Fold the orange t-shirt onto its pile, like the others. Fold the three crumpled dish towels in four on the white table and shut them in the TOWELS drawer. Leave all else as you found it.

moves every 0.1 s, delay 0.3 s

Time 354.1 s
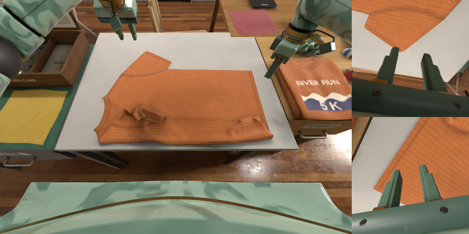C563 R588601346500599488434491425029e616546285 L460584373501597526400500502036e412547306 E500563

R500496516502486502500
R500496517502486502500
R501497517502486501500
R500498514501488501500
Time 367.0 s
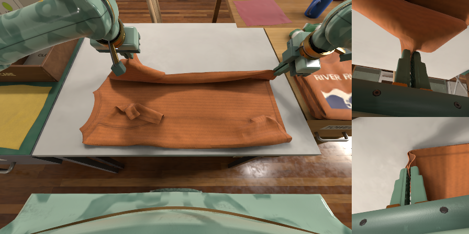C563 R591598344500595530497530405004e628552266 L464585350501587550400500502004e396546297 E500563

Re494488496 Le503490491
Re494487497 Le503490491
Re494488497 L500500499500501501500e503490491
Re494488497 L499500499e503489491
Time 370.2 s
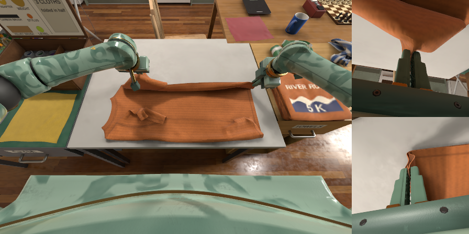C563 R591630358500595532498532405004e619565275 L464617363501586551400500503004e401562298 E500563

R500500489509500500500 L499503478506500500500
R500501489509500500500 L499504478506500500500
R500501489509500500500 L500505478506500500500
R500501489508500500500 L500505479507500500500
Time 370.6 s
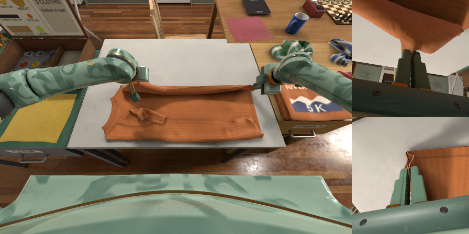C563 R591630354501591542497542409004e623565269 L464617354501582557400500503004e397564295 E500563

R500501489508500499500 L500505479506500500500
R500501490508500499500 L500506479505500500500
R500502490508500500500 L500506479505500500500e496507491
R501503490507500500500 L499506480505500500500
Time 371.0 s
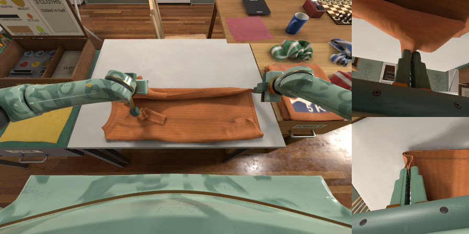C563 R591631349501585553497553415004e626565262 L464619346502576565400500502004e394568290 E500563

R500503490506500500500 L499507480504500500500
R500503490506500500500 L500508479503500501500
R500504490506500500500 L500509479503501501500
R500505490506500500500 L500510480504501500500
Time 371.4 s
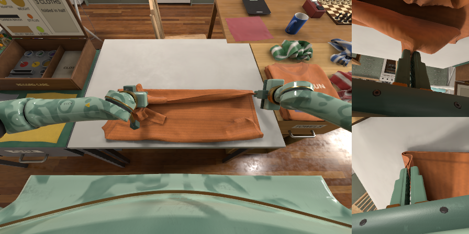C563 R591632345502579562498562421004e629565256 L463622337502572570400500502004e392572285 E500563

R500505491506500499500 L500510480504500500500
R500506491506500499500 L500510480504500500500
R500506491506500500500 L500510481504500500500e500508491
R500505492505500500500 L500509485503500500500
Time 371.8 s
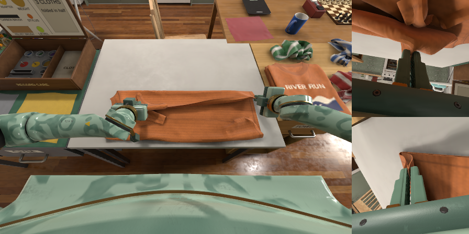C563 R591634341502573568498568427004e630565252 L463626328502568573400500503004e391576281 E500563

R500503495504500500500 L500506490502500500500
R500501498 L499503495
hold
hold
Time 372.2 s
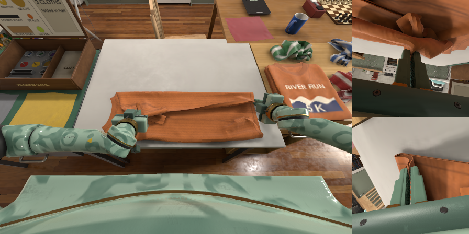C563 R591637338502568574498574433004e630567248 L463630322502564576400500503004e390580277 E500563

L500500500
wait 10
R500501498 L500501499
R500503495 L500503498
R500504493 L500506498
R500505492 L501507498
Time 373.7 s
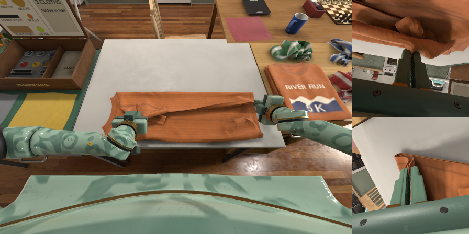C563 R591637337502567574498574433004e630567247 L463631321502564577400500503004e390581276 E500563

R500504493 L501506498
R500503495 L500504499
hold
R500500499 L500500499
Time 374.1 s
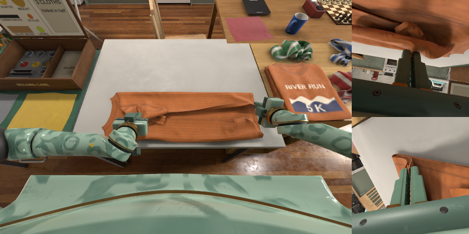C563 R591638335502567575498575433004e630567246 L463633320502564577400500503004e391582275 E500563

hold
hold
hold
R500500500500500500508 L500500500500500500508
hold
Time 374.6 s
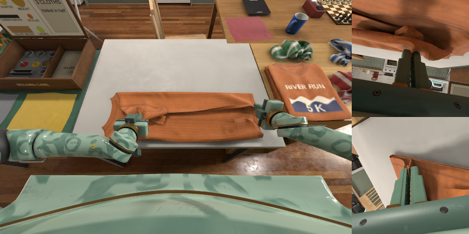C563 R591639334502567574498575433004e630567245 L463634320502564577400500503004e391582275 E500563

hold
hold
R499499500500500500510 L500499500500500500510
hold
R500499499500500500508 L500499498500500500508
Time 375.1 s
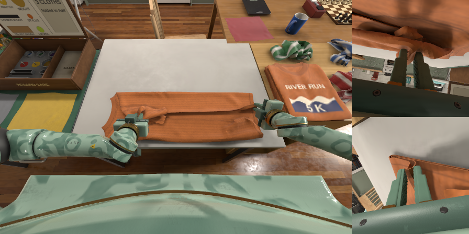C563 R591639334502567574498574433012e630567245 L463634320502564577400500503012e391582275 E500563

R500497493497500500500 L500497493498500500500
R500494487494500500505 L500495487495500500510
R499491483491501500500 L500491487492500500500
R500489483489502501500 L500488489490500500500e497494504
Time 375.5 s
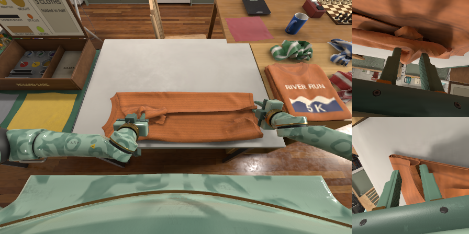C563 R590639334502567574498574433030e630567245 L463634320502564577400500503030e391582275 E500563

R501487485487503503500 L500485495488499500500e498491509
R502486488486505504500 L500484498486499500500
R503485491486506504500 L500483500486499500500
R504485492485506504500 L500482500486500500500
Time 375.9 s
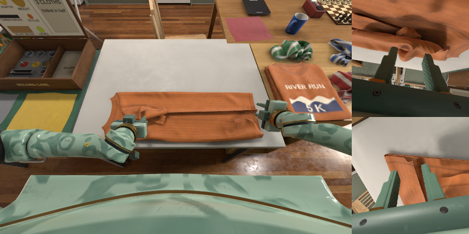C563 R590636328503575566496566425035e633561245 L463630315502572569400500503040e390581275 E500563

R504485493485506504500 L500482500485500500500
R504486493486506504500 L500483500485500500500
R503487493487508504500 L499483502486500501500
R502487493487509504500 L498483504486499501500
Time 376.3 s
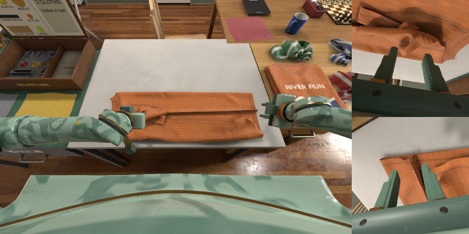C563 R592630323503587549487549414035e635555246 L463623314502584554400500502040e390577279 E500563

R501488493488510503500 L497484507486499500500
R502488494488510502500 L496484511487500500500
R502489494488510502500 L494484515487500500500
R502489494488510503500 L494483517486500500500
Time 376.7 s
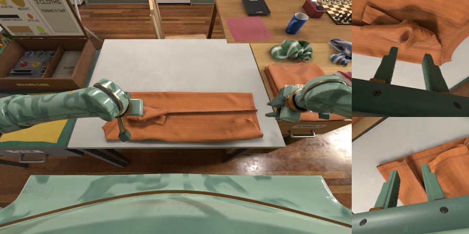C563 R593624320502595531474530408035e635552249 L463616315501593535400500503040e391570286 E500563

R502490495488511503500 L493483520486499500500
R501491495489510502500 L492484521487500500500
R501493496491508501500 L493487517490500500500
R501495497493506501500 L495491512493500500500
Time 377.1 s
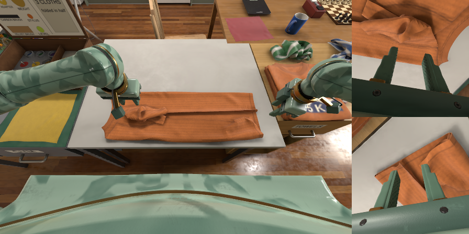C563 R594620318502599514460514409035e634552252 L461609322500599517400500503040e391562291 E500563

R500497499 L498496506
L499498502499500500500
hold
R500499499
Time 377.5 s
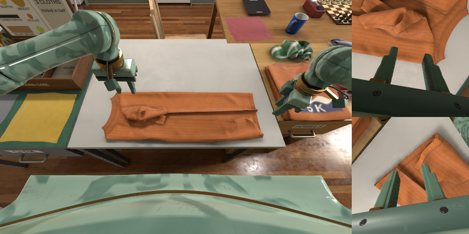C563 R595617316500600501449501414035e633553255 L458604329500600501400500503040e394556295 E500563

L500501500
L501504504501500500500
L501507508503500500497
L502512512504500500500
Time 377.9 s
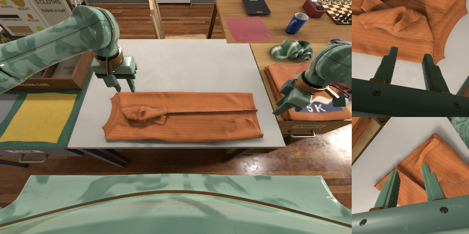C563 R595616316500600500448500414035e633553256 L458604330500600500400500503040e394556296 E500563

L503516515505500500497
L503518515506500500500
L503518515507500500500
L503518513507500500500
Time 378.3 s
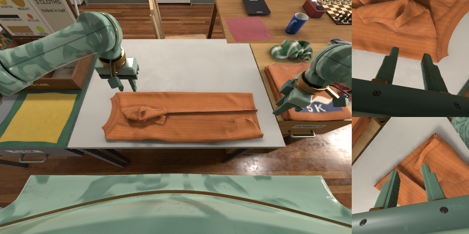C563 R595616316500600500448500414035e633553256 L459608334500600504400500503034e395559296 E500563

L502518512506500500496
L502519510506500500500
L502520508506500500500
L502521506505500500500
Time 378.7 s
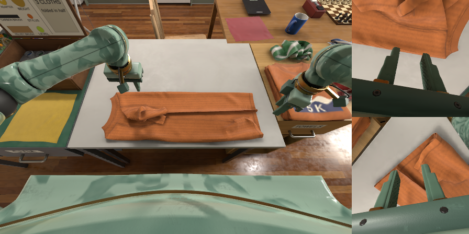C563 R595616316500600500448500414035e633553256 L460616340500599513400500502030e398565295 E500563

L502521505505500500500
L501524504504500500500
L501525503503500500500
L501524502503500500500
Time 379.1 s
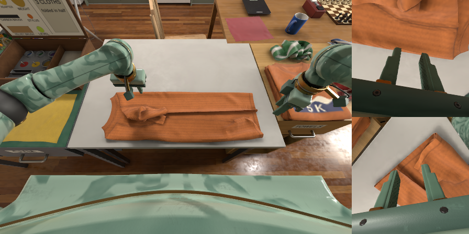C563 R595616316500600500448500414035e633553256 L461625343500598520400500502030e400570293 E500563

L501521501503500499500
L501516497
L500511491501500500500
L500507482
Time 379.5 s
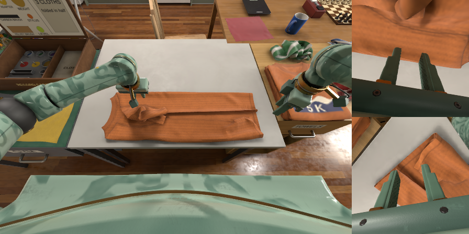C563 R595616316500600500448500414035e633553256 L462635345500597525400500502030e402576290 E500563

L500504476
L500502474
L499500476
L499499477
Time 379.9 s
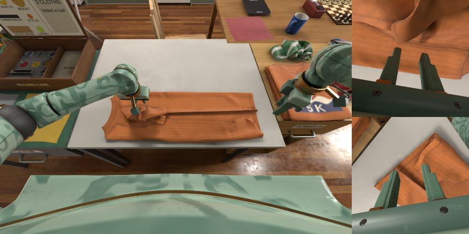C563 R595616316500600500448500414035e633553256 L462639339500597526400500502030e401579287 E500563

L500499477500500500497
L500499476
L500499476
L500500476
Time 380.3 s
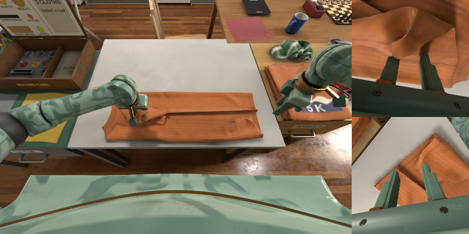C563 R595616316500600500448500414035e633553256 L461639329501597526400500502029e397580283 E500563

L499500477
L499501476
L500503475
L500504475
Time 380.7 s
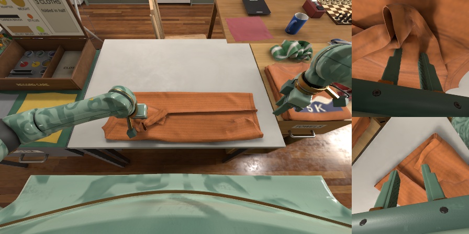C563 R595616316500600500448500414035e633553256 L461639319501597526400500502027e394581279 E500563

L500503477
L500501479499500500500
L500498482497501500500
L500489486494501500500
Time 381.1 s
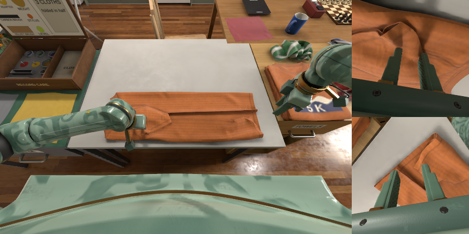C563 R595616316500600500448500414035e633553256 L461640309500597526400500502027e391582275 E500563

L500481491492501500500
L500478497492502501500
L501479500494503501500
L502479502495504500500
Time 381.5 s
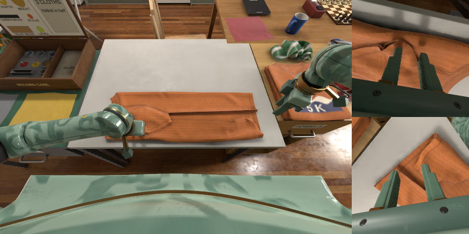C563 R595616316500600500448500414035e633553256 L461637302501598521400500503027e390582274 E500563

L502479503495504500500
L502479506496504501500
L504480508496504501500
L504479510496504500500
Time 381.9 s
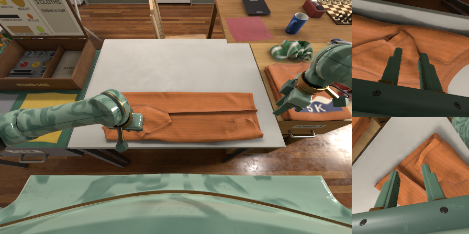C563 R595616316500600500448500414035e633553256 L461628302501599512400500508027e390577279 E500563

L504479512496504500500
L505479516496504500500
L505480519496504501500
L504483517496503501500
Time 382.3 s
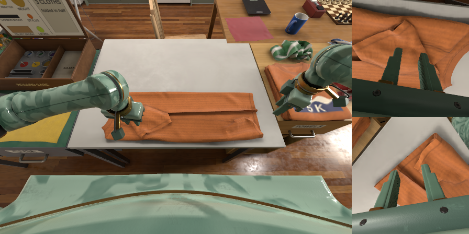C563 R595616316500600500448500414035e633553256 L462620306501600506401500514027e391572285 E500563

L503488512
L501494507499501500500
hold
hold
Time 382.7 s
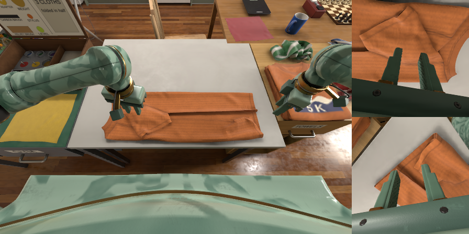C563 R595616316500600500448500414035e633553256 L464612313500600501402500519027e395566292 E500563

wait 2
R499500500 B500499500
R498500500 B500498500
R497500500 B500497500
R496500499 B500496500
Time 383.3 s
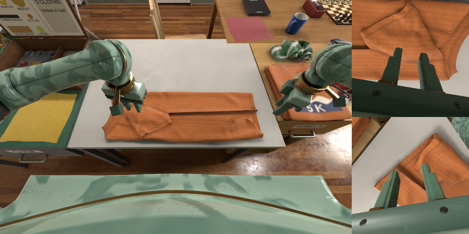C563 R595616316500600500448500414035e633553256 L465611314500600500402500520027e396564293 E500563

R494499499 B500495500
R494499500 B500494500
R493500500 B500493500
R492500499 B500492500
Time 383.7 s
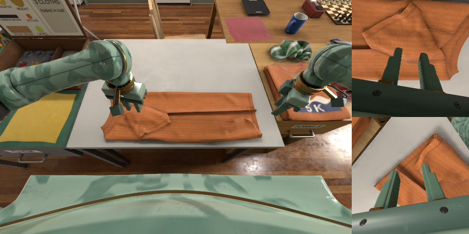C563 R593616316500600500448500414035e632554256 L465611314500600500402500520027e395565293 E500563

R491500499 B500491500
R490500500 B500490500
R489500500 B500489500
R488499500 B500489500
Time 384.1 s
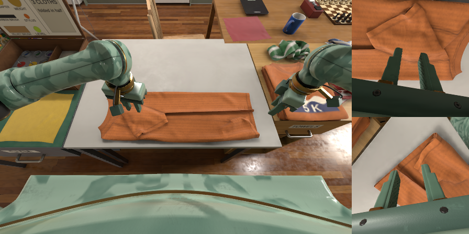C563 R590616316500600500448500414035e631555258 L465611314500600500402500520027e395565293 E500563

R488499499 B500488500
R487499499 B500487500
R486500500 B500486500
R487500500 B500486500
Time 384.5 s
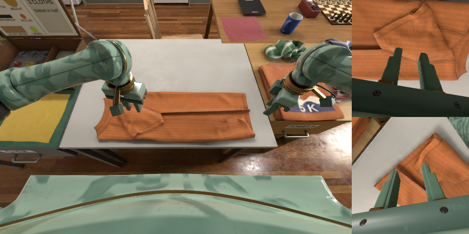C563 R586616316500600500448500414035e630556260 L465611314500600500402500520027e395565293 E500563

R485500500 B500485500
R484499499 B500484500
R484499499 B500484500
R484500500 B500484499
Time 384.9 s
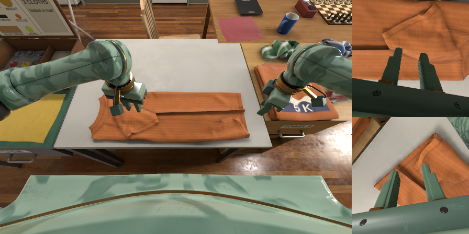C563 R580616316500600500448500414035e628558263 L465611314500600500402500520027e395564293 E500563

R483500500 B500483499
R483499500 B500483500
R483499499 B500483500
R482500499 B500482500
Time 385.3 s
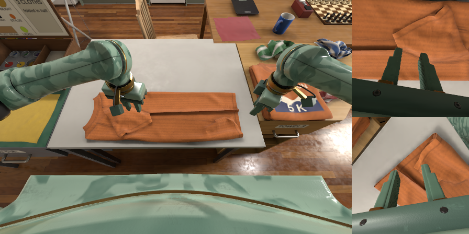C563 R573617317500600500448500414035e625560267 L465611314500600500402500520027e395564293 E500563

R482500500 B500482500
R483500500 B500482500
R483500499 B500483500
R482499499 B500483500
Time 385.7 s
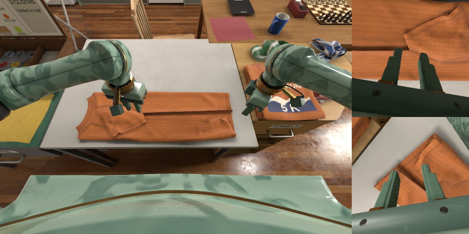C563 R566616317500600500448500414035e622563272 L465611314500600500402500520027e395564293 E500563

R482499500 B500482500
R482499500 B500482500
R483500499 B500483500
R483499499 B499483500
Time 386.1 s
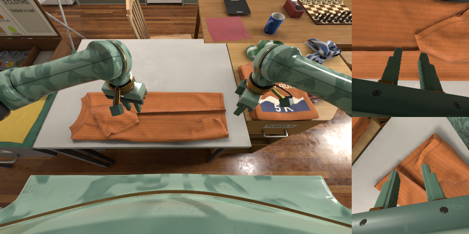C563 R558616317500600500448500414035e618564276 L465611314500600500402500520027e395564293 E500563

R483499500 B499483500
R484499500 B500484500
R485500500 B500484500
R484500500 B500485500
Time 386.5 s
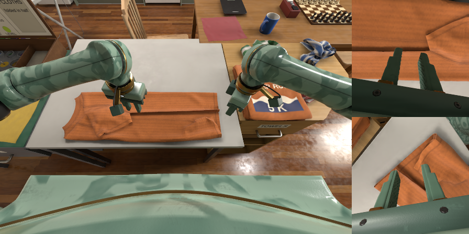C563 R551616317500600500448500414035e613566281 L465611314500600500402500520027e395564293 E500563

R485499499 B500485500
R486499499 B500486499
R486500499 B500486500
R488500500 B500487500
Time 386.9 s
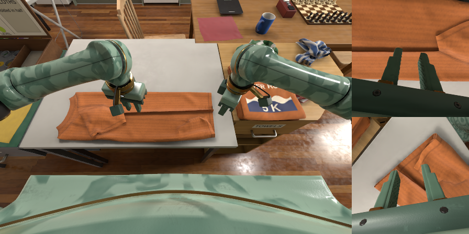C563 R544616317500600500448500414035e609567285 L465611314500600500402500520027e395564293 E500563

R488499500 B500488500
R489499499499500500500 B500489500
R489500499e491504505 B500490500
R491500500e492504504 B500491500
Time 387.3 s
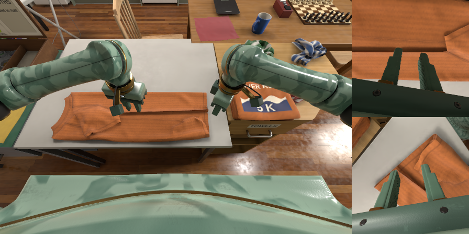C563 R539616317500600500448500414035e605567289 L465611314500600500402500520027e395564293 E500563

R491499500e493503503 B500491500
R492499499 B500492500
R494500499 B500493500
R495500499 B500495500
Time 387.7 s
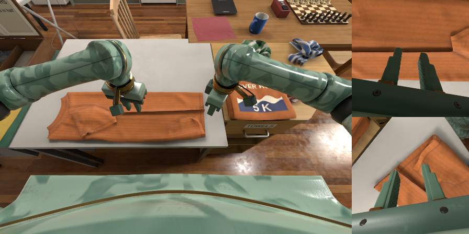C563 R535616317500600499448500414035e601568291 L465611314500600500402500520027e395564293 E500563

R495499500 B500495500
R496499500 B500496500
hold
R498500499 B500499500
